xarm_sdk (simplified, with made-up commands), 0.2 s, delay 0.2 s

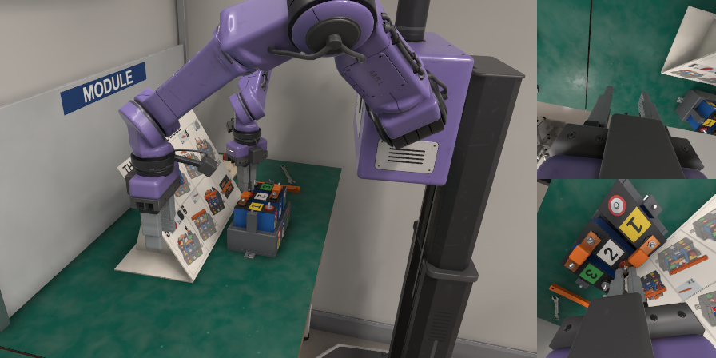R 386 -27 935, 1 0 -100, 65 76 0, 10. L 467 337 1013, 0 0 -100, -3 -100 0, 46. Base. Camera 195 943 1435, 12 -89 -44, -99 -15 3
right.set_servo_cartesian([386.5, -27.3, 935.0, 179.9, 0.4, 139.2])
right.set_gripper_position(89)
left.set_servo_cartesian([466.8, 336.6, 1012.9, -179.9, 0.1, -1.5])
left.set_gripper_position(414)
base.move(0.0, 0.0, 0.0)

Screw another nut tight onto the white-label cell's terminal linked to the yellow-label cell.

right.set_servo_cartesian([378.6, -30.8, 934.8, 180.0, 0.0, 91.7])
right.set_gripper_position(57)
left.set_servo_cartesian([466.7, 336.7, 1012.9, -179.9, 0.2, -1.5])
base.move(0.1, 0.0, 0.0)
